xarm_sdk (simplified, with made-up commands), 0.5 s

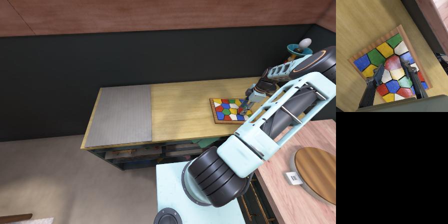R 436 -439 885, 1 1 -100, -92 40 0, 56. Base. Head -6 54. Camera -8 128 1540, 58 -6 -81, -10 -100 0
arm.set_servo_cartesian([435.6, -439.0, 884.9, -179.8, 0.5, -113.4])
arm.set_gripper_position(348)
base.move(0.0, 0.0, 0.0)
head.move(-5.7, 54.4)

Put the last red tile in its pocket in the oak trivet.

arm.set_servo_cartesian([436.2, -439.3, 871.3, -180.3, 0.3, -113.2])
arm.set_gripper_position(298)
head.move(-5.8, 54.2)
